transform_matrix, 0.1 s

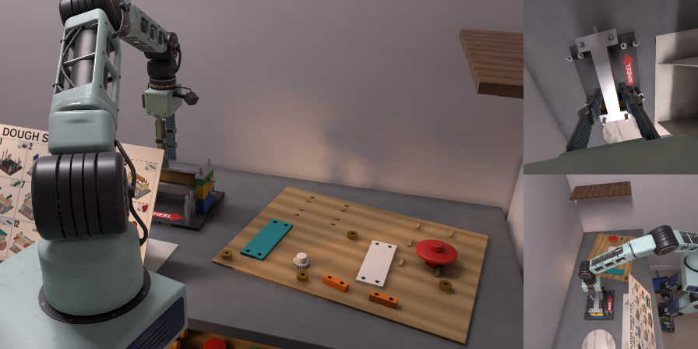R 594 311 953, 0 0 -100, -96 -27 0, 40. Base. Camera -392 -474 1509, 80 41 -44, 47 -88 2
matrix: 0.275 -0.961 0.001 0.594 -0.961 -0.275 0.002 0.311 -0.002 -0.001 -1.000 0.953; gripper: 0.040
base: 0.000 0.000 0.000

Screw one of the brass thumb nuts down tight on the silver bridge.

matrix: 0.469 -0.883 0.000 0.577 -0.883 -0.469 0.002 0.278 -0.002 -0.001 -1.000 0.962
